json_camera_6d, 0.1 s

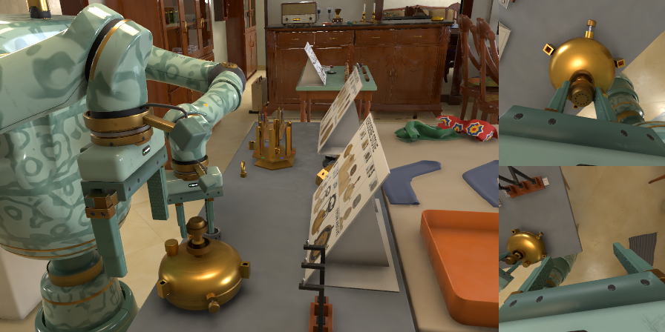R -128 81 487, 5 92 38, -19 38 -91, 110. L -105 126 832, 5 93 37, -96 14 -22, 43. Base. Camera 571, -4 -92 -38
{"right": {"position": [-0.128, 0.081, 0.487], "rotation": [0.980, 0.027, -0.195, -0.191, 0.379, -0.905], "gripper": 0.110}, "left": {"position": [-0.105, 0.126, 0.832], "rotation": [0.258, 0.348, -0.901, -0.965, 0.139, -0.223], "gripper": 0.043}, "base": [0.000, 0.000, 0.000]}

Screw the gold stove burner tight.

{"right": {"position": [-0.128, 0.082, 0.487], "rotation": [0.980, 0.027, -0.195, -0.191, 0.379, -0.905], "gripper": 0.110}, "left": {"position": [-0.105, 0.131, 0.833], "rotation": [0.216, 0.356, -0.909, -0.975, 0.131, -0.180], "gripper": 0.033}, "base": [0.000, 0.000, 0.000]}
